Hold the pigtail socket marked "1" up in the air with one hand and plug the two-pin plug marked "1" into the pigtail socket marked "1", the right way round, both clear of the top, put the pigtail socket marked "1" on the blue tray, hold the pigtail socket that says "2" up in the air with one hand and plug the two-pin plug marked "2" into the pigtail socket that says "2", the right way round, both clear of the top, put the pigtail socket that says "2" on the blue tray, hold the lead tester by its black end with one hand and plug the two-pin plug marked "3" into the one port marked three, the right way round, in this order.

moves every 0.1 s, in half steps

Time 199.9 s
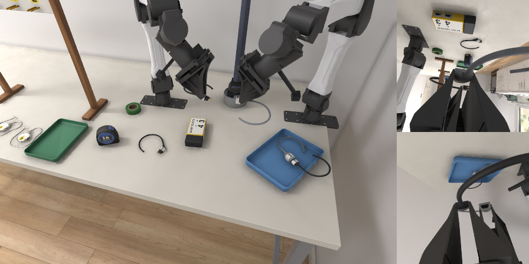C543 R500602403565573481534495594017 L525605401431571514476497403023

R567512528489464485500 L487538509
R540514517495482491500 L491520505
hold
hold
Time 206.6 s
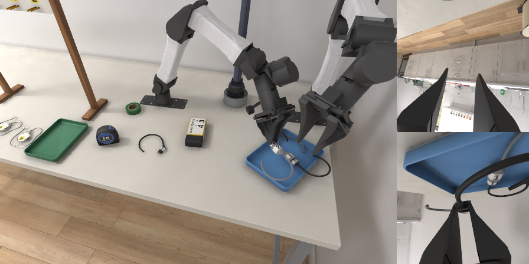C543 R549636384524572435588513546017 L556602349441570460554497416041

R541588467504522480500
R523570478503514486500
R513552485502508490500
R507542490502506493500
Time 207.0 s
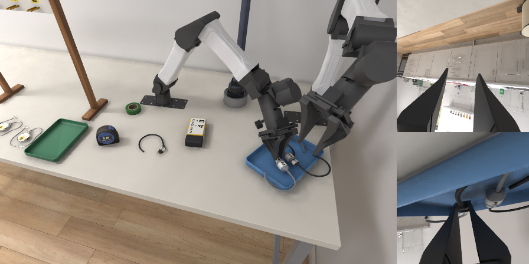C543 R555651380524571434593503537017 L556602349441570460554497416041

R500534494
R496532496
R494526500
hold
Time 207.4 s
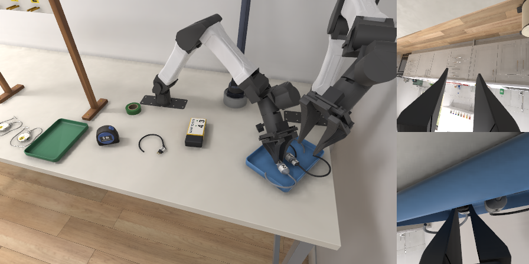C543 R556653379525570433593501536017 L556602349441570460554497416041

L503502497
hold
R491520503
R491520503503502503517
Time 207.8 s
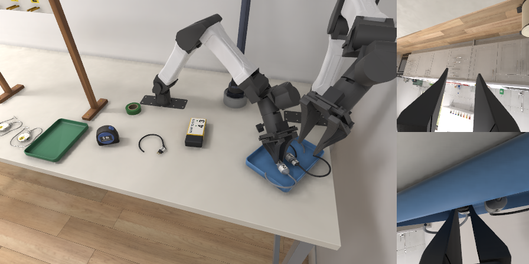C543 R556653379525570433593501536017 L556602349441570459554497416041

R491518503
R490516501
hold
R493510501
R490478498503502500500
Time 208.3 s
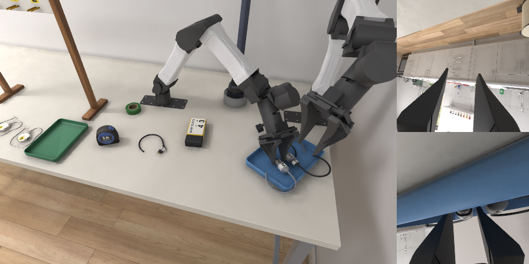C543 R555653379525570433593501536034 L556602349441570459554497416041

R479442495504504499500
R442420499511510500500
R402414504517518501500
R374426511521524502500
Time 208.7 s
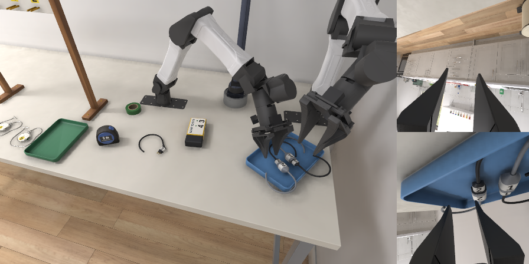C543 R545643379519575437595501530034 L556602349441570459554497416041

R361446524525526504540
R357470540530528505540
R358486553531530504530
R359494566532532503500
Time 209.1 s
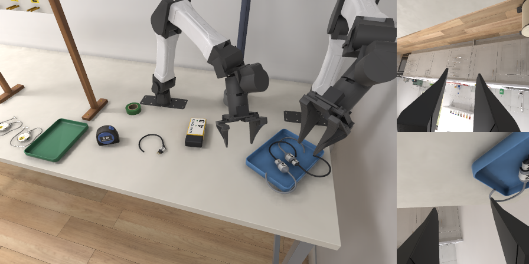C543 R519636385507585448599499512075 L556602349441570459554497416041

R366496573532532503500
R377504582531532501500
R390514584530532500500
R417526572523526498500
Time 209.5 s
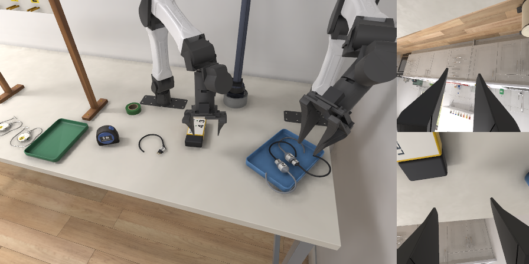C543 R495636399497594466600500491075 L556602349441570459554497416041

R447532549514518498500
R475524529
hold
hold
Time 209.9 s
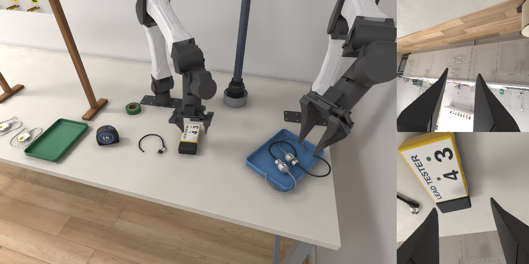C543 R488641405495596472599501484075 L556602349441570459554497416041

hold
R492500486501500499500
R484502471501498499500
R479502462
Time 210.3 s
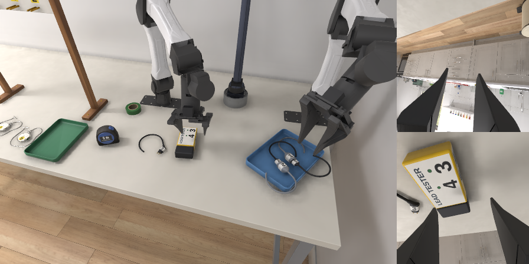C543 R487641403495596473599501485075 L556602349441570459554497416041

R480504461501496499500
R480506464
R480508464503496500500
R477510464
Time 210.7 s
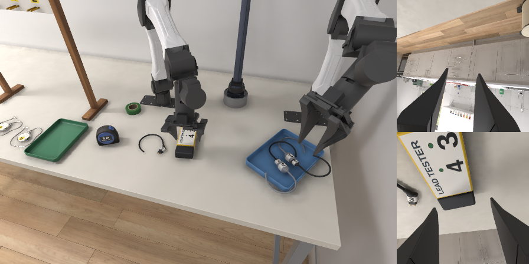C543 R483642397496597474599501486075 L556602349441570459554497416041

R479514462
R484522477501498501500
R493530493503498500500
R500538500
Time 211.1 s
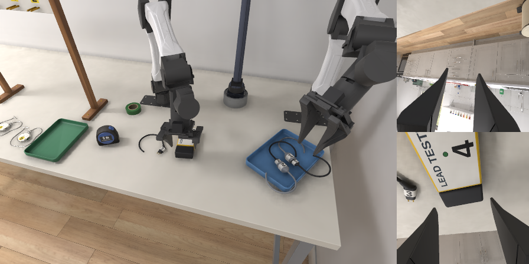C543 R480645393495597475599502487075 L556602349441570459554497416041

R500544503
R500542503
R497534503
R497526500
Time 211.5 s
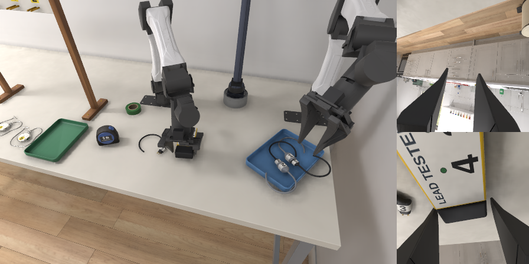C543 R480652393496597475599502488075 L556602349441570459554497416041

R499518501500500500460
R499512501500500500460
R500508503503500500460
R499506501503500500490
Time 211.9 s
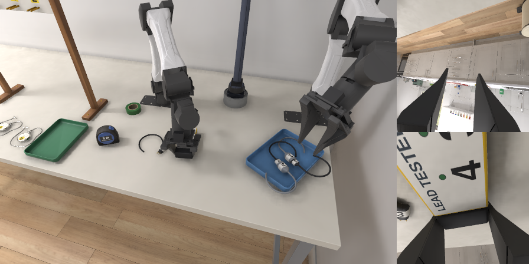C543 R480654393496597475599501488060 L556602349441570459554497416041

R499506501501500501490
R499506501501500501490
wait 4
R500486500500500500500 L478506494503496497494
R500462497499500499500 L449512493506492495500
R489436488496498496500 L411520493509488492500
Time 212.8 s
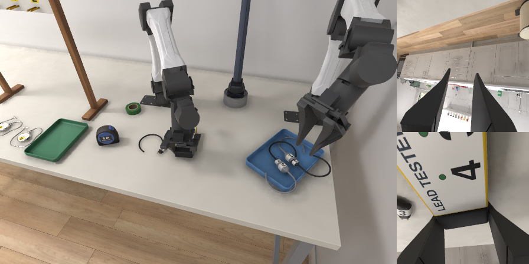C543 R480653393495597476599502488060 L553603348443572460556498417035

R481418480492496491500 L381528502510484490500
R464408473489492488500 L364534509509482492500
R451408474486490485500 L359540519506482492500
R440412477484488485500 L360542529503482494500
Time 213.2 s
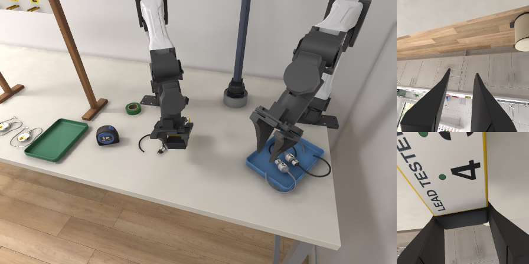C543 R474638390503596472600495492060 L530609350452577458565499424035

R429418479482486487500 L360542538500484494500
R426420479476484489500 L364544548499484496500
R424422480473484492500 L366546556496484498500
R423422485469484493500 L372548568496484501500
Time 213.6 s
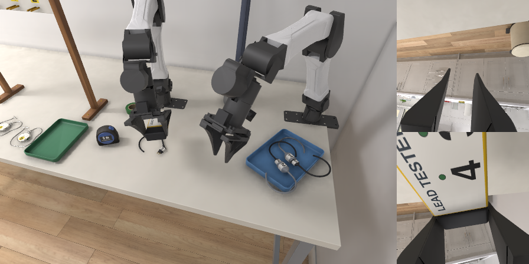C543 R461625386512591461599488502060 L504617358459578453573497431035

R421424489469484496500 L377546576494486503500
R418424494467482500500 L384548581493486504500
R417424496465484503500 L388550585490488507500
R421426500464484506500 L395554595490488510500
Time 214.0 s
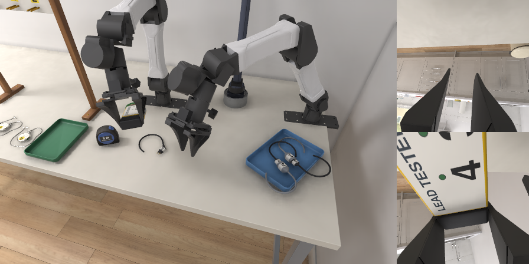C543 R448615385518584448598488514060 L485625370462576447578496438035

R429430503467486509500 L400554604490488510500
R446442504473490509500 L411556610490490512500
R462452500477492508500 L421560606490492512500
R480468499 L445558587493494510500
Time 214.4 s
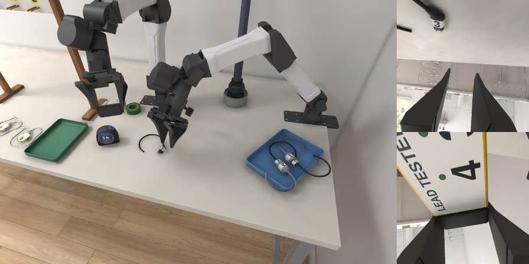C543 R435605386518574435597496522060 L466636392461568439583498444035

L465554560494494505500
R497482497 L483536535
L494520514
hold
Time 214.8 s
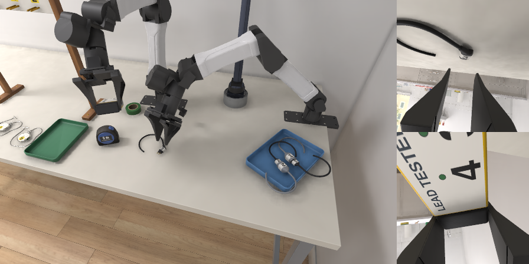C543 R434604386518573435597496523060 L462642400460566436584499446035

hold
L499518496500504500500
L497530494500508503500
L499544499500508500500
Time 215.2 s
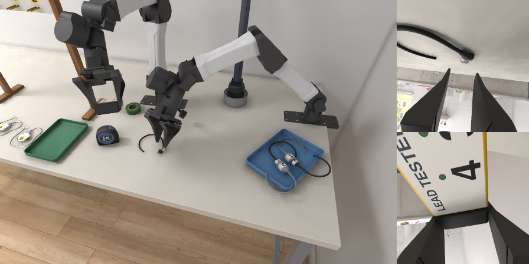C543 R434604386518573435597496523060 L461645400458566437583499444035

L501544499500504497500
L500530497
L499520496499500501465
L500520497500500500500
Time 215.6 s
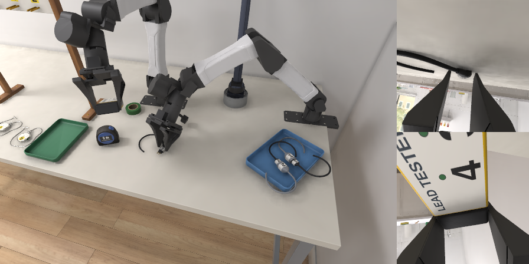C543 R434604386518573435597496523060 L461650400457565438582499442021

hold
hold
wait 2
L503480497500502497500
L504438499497508497500
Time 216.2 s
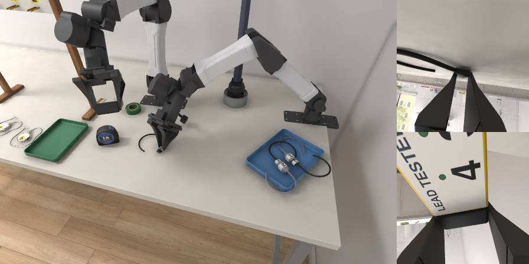C543 R434604386518573435597496523060 L461648400457565438581498441017

L521398499490516493500
R502484493 L541368497484526485500
R519482488491504503500 L559354502478534482500
R540476479489508502500 L572356507475542479500
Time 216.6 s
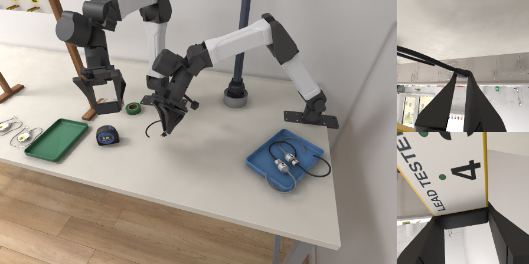C543 R435603386517573434598497522060 L469627400453563439569483429017

R580460466482512501500 L590370512470546473500
R610448457475514496500 L603386513467550468500
R629438459469516490500 L614402514464552465500
R634434468467518485500 L619412510460554463500
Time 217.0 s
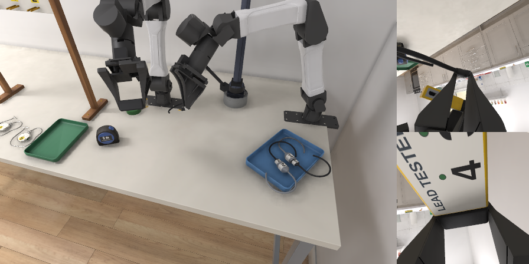C543 R455596379513564424599496514060 L488605402445560442538456419016

R637432479465516480500 L614424508456556465500
R633432490468514478500 L600436505456554467500
R611442495475508482500 L564458504465542475500
R582454497482506489500 L528476501475530482500
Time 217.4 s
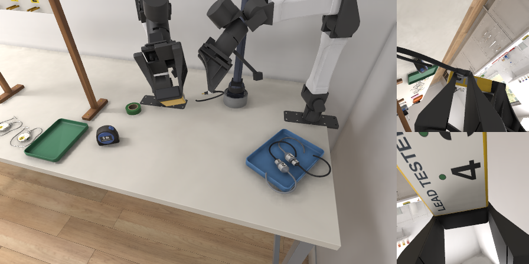C543 R478589378514551415599486508060 L504594403439556445503432427016

R547464495 L504492502486516491500
R520468492490502495500
hold
R504478493
hold
L499496501
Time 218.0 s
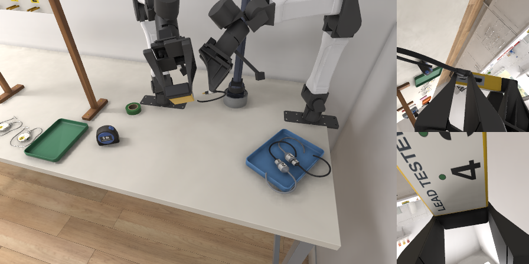C543 R482587378514550414599486507060 L504594402438556445498429430016

L487496495
L476494492
L471494489500502500500
L472494488
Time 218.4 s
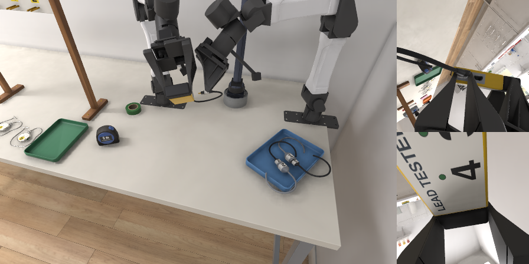C543 R482587378513550414599486507060 L500594401438556446497429430016

L478496491
L483498494
L489500497
hold
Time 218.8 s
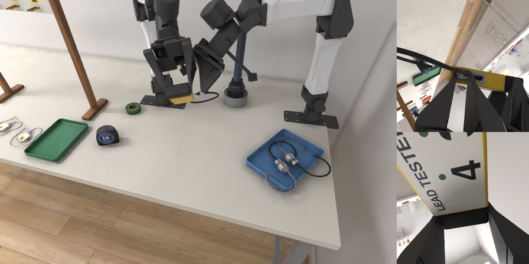C543 R482587378513550414599486507060 L498594400438557445497429430016

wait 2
L499496496
L500496494
L495498494
L489500497
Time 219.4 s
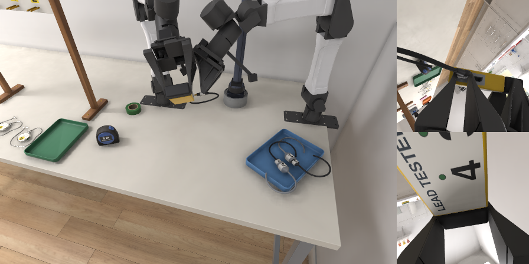C543 R482587378513550414599486507060 L498594400438557446497429430016

L486500500
L486498500
hold
L489498497
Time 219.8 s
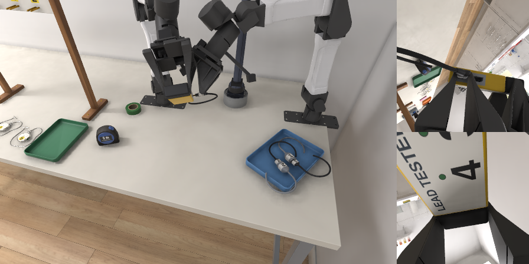C543 R481587378512550414599486506060 L497594400438557445497429430016

hold
hold
L487502498
R512474495490498493500 L480506499501504504500
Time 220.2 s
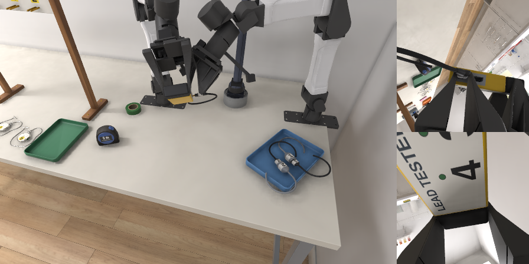C543 R481587378512550414599487506060 L496595399439557445497429430016

R541452492485492475500 L453500517505512514500
R574426488479484457500 L421492535512522524500
R609394491472474438500 L392486554517532536500
R643362498466464420500 L363478579523544545500
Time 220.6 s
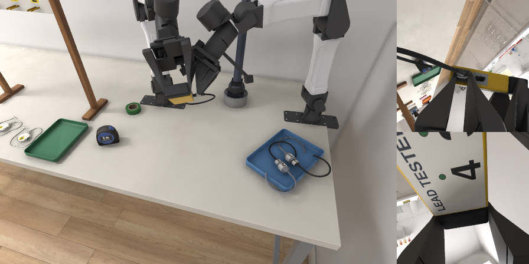C543 R483586378515549414598484507060 L494595401436556447497429429016

R685320511461450397500 L328466612529558558500
R719284523457438378500 L297458640534572569500
R721278526457436378500 L296458644534574569500
R713288529460436384500 L307462639533572565500
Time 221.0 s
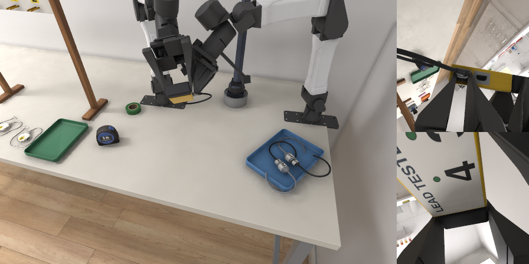C543 R484585378517547414598479508061 L491594401434555448498430428016

R692308521461444397500 L326468621529564558500
R674328513464452408500 L346474605525556550500
R671332510465454410500 L348476604525554550500
L348476604
R672332512464452408500
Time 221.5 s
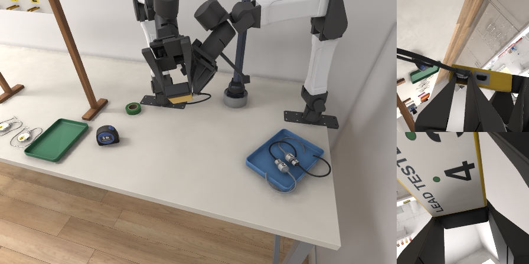C543 R483586378515548414598482507061 L492594401435555448498430429016

R665340510465454412500 L357478598522552547500
R620382503471468437500 L394488569517536533500
R565430497480484467500 L442500535508520517500
R507470496490498498500 L493508507500504497500
R459500500496508523500 L532514484494492481500
R455504501498508524500 L536514483492490480500
R466502502499506517500 L526512487495492486500
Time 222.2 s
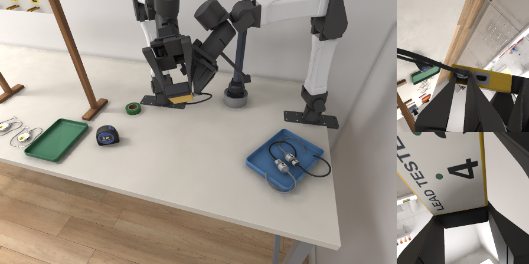C543 R481586378512549413599486506061 L493594400437556446497429429016

R487496501498502507500 L507510496496496493500
R503490500496498498500 L493506501499500499500
R504486499496498496500 L492504497497500500500
R503486497
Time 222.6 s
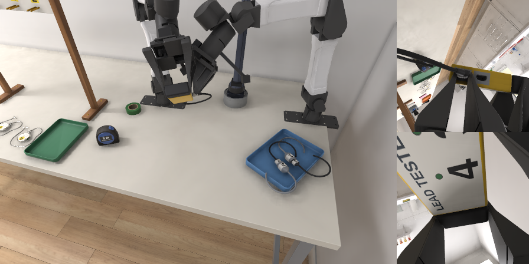C543 R481586378512549414599486506060 L492594400437556447497429429016

hold
hold
R503484497 L494500497499498501518
hold
hold
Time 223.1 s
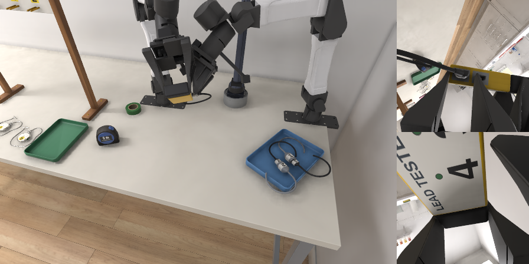C543 R481586378513549414599486506060 L493594400437556446497429430034

L494498500500500500500
L494490508
R504488496 L498482518504502499500
R507512496504500499500 L517480509516502499500
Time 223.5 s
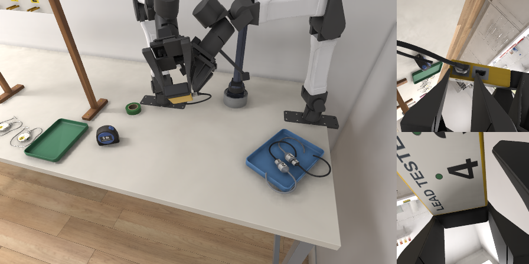C543 R482587378512550414599486506060 L492592401437557447497430428034

R513546499517502498500 L535484497528504498500
R517590506534506498500 L554502488538504497500
R521624519547508500500 L570516478545502499500
R520642530552510503500 L579522479548502502500
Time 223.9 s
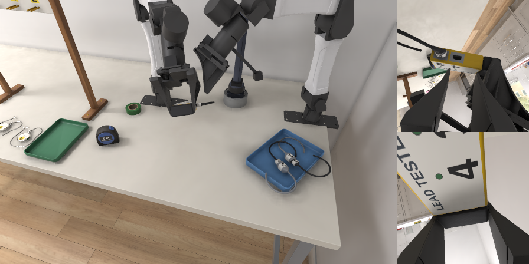C543 R483603380509567426599487500060 L500593399437568462494447416034

R517646542551510505500 L581526484549502503540
R512644551549512506500 L580524491548502504500
R507638557548512507500 L577524497545500507500
R504626554541510508500 L572520504544498509500
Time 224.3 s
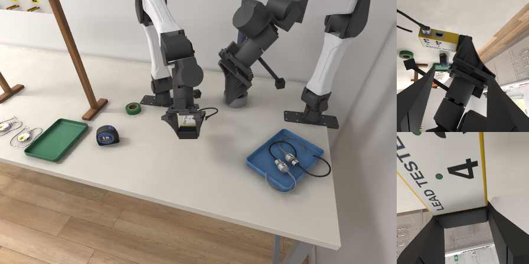C543 R485631390501589454599494490060 L515598396435574484494474404074

R500612547531508507500 L563516509539498510500
R499588537520506504500 L548510510531498510500
R498568527513506502500 L535508511521500508500
R501550518507504502500 L521504508513500505500
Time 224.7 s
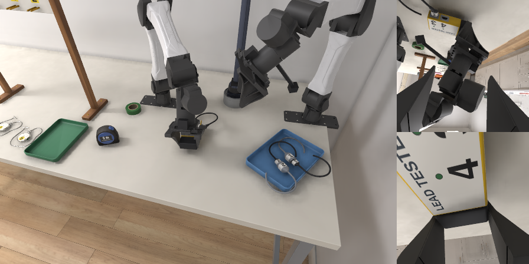C543 R484650398494595470599501484060 L524600398430571500496495400074

R502538511506502500500
R503528506503500500500
R503518503
R503514503
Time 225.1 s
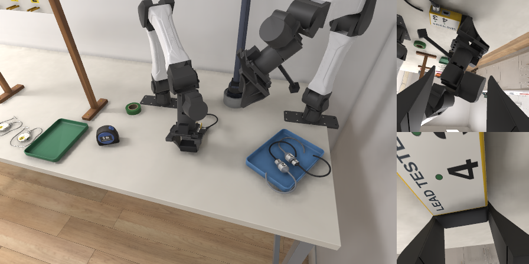C543 R484654399494596471599502484060 L525600398430571500496496400074

hold
hold
R503510503500500500515
R503508503
hold
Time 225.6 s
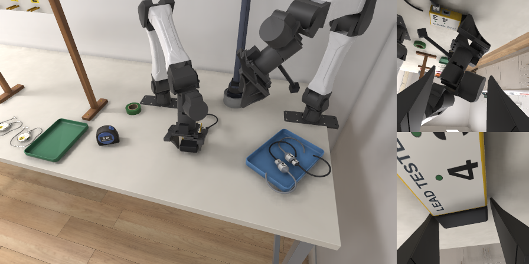C543 R484654399494596471599502484075 L525600398430571500496496400074

R503504503
R501476499497504500500
R499440496494510503500
R496394493483514511500
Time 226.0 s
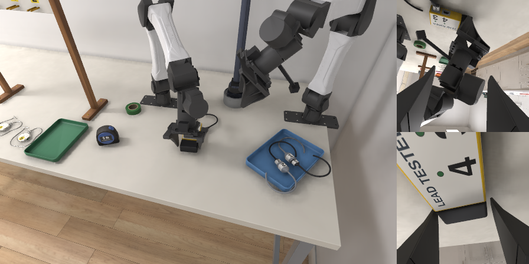C543 R484650400492595471598503482075 L525600398430571500496496400074

R496364490468516516500
R505354490454502515500
R512362489447486511500
R512402489453480505500
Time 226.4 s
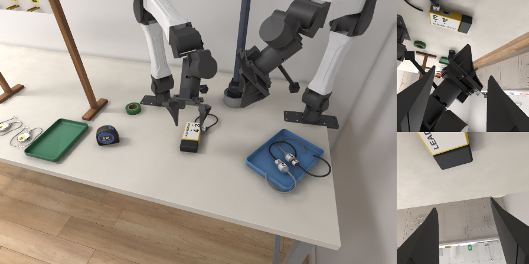C543 R484628397484586452597505477075 L525600398430571500496496400074

R506442489465484500500
R500476492480492499500
hold
hold
